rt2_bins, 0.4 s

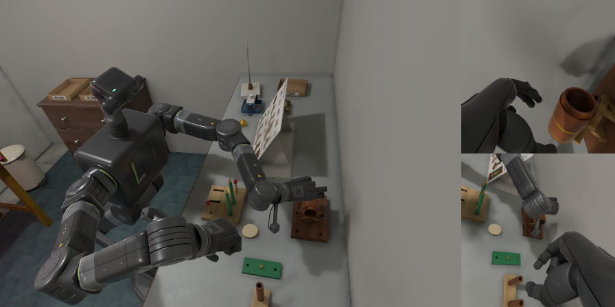R 537 -283 312, 0 0 -100, 35 94 0, 11, tips 15 28 125, 15 65 125, 7 43 74, -10 41 66, -22 39 59. L 683 93 147, 6 73 -68, -95 -16 -26, 67, tips 15 -5 124, 24 -88 125, 6 -88 125, -10 -40 66, -22 -39 60. Base. Camera 757 -578 925, -35 67 -66, 92 37 -12

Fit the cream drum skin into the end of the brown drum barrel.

0 128 131 125 128 126 128 221 128 126 128 128 130 128 128 128 128 128 128 128 128 128 128 126 129 131 125 129 127 75 128 128 128 128 128 128 128 128 128 128 128 128 128 128 128 128 128 128
